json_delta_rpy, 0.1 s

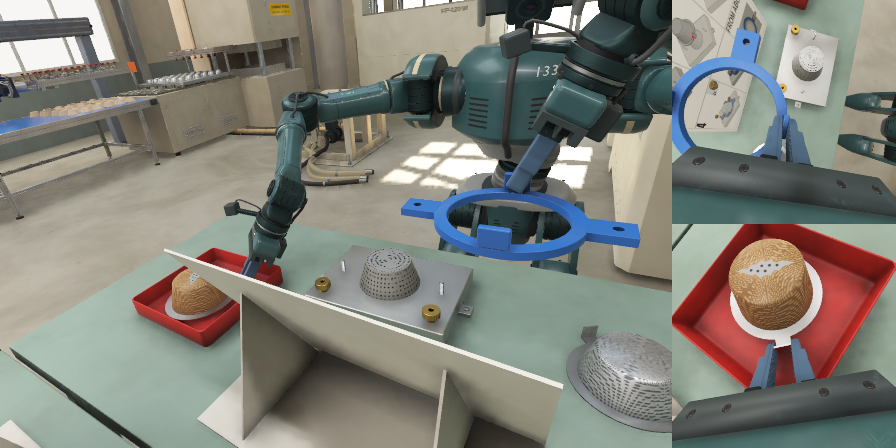R 587 -424 28, 39 -41 -82, -73 -69 -1, 21. L 549 79 288, 1 -42 -91, -100 -1 -1, 7. Base. Camera 1037 129 478, -74 -50 -45, -51 85 -11

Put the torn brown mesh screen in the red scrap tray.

{"right": {"position": {"x": 0.2, "y": -0.7, "z": -2.6}, "rotation": {"roll": 0.0, "pitch": 0.2, "yaw": 0.0}, "grip": 0.29}, "left": {"grip": 0.00}}
